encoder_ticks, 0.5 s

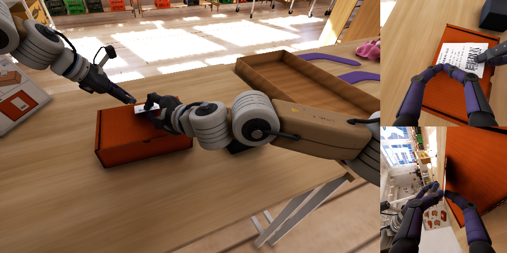R joints 83 0 -86 89 -25 -37 -76, 483 185 130, 56 73 -39, -36 -21 -91, 0, tips 0 -6 146, 0 7 146. L joints 128 49 -124 101 -40 13 -165, 526 253 129, 45 -42 -79, -69 -73 0, 0, tips 0 6 146, 0 -6 147. Torso joints 414. Base. Head 9 44. Camera 112 15 447, 71 11 -70, 15 -99 0
2992,2049,1070,3065,1766,1622,1184,0,0,-6,146,0,7,146,3499,2610,637,3200,1590,2199,175,0,0,6,146,0,-6,147,414,0,0,2048,2147,2547

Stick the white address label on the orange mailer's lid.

2978,2046,1096,3099,1700,1572,1236,0,0,-1,143,0,-2,142,3491,2594,653,3236,1590,2164,215,0,0,4,144,0,-2,144,414,0,0,2048,2146,2547
